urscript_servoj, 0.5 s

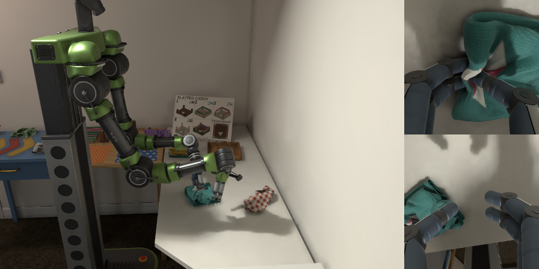R joints 5 19 88 46 -103 115, 560 -176 110, -15 10 -98, -26 -96 -6, 33, tips 0 -26 146, 12 25 147, -12 25 147. L joints -13 -1 96 44 -70 115, 483 32 15, 6 -17 -98, 31 -93 18, 0, tips 0 6 141, 12 -10 144, -12 -8 144. Torso joints 645. Base. Camera 427 -1431 914, 5 92 -38, 100 -5 0
servoj([0.0918, 0.3294, 1.5311, 0.7983, -1.7901, 2.0123]) # right
rq_move(187) # right
set_thumb([0.000, -0.026, 0.146]) # right
set_index([0.012, 0.025, 0.147]) # right
set_middle([-0.012, 0.025, 0.147]) # right
servoj([-0.2272, -0.0159, 1.6704, 0.7747, -1.2154, 2.0032]) # left
rq_move(255) # left
set_thumb([0.000, 0.006, 0.141]) # left
set_index([0.012, -0.010, 0.144]) # left
set_middle([-0.012, -0.008, 0.144]) # left
set_torso([0.645])
set_base([0.000, 0.000, 0.0000])

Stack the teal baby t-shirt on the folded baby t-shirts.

servoj([0.0918, 0.3288, 1.5328, 0.7984, -1.7908, 2.0131]) # right
rq_move(188) # right
set_thumb([0.000, -0.025, 0.146]) # right
set_middle([-0.012, 0.024, 0.147]) # right
servoj([-0.2111, -0.0246, 1.6849, 0.8287, -1.2120, 1.9808]) # left
set_thumb([0.000, -0.012, 0.131]) # left
set_index([0.012, 0.008, 0.136]) # left
set_middle([-0.012, 0.007, 0.137]) # left
set_base([0.000, 0.000, 0.0004])
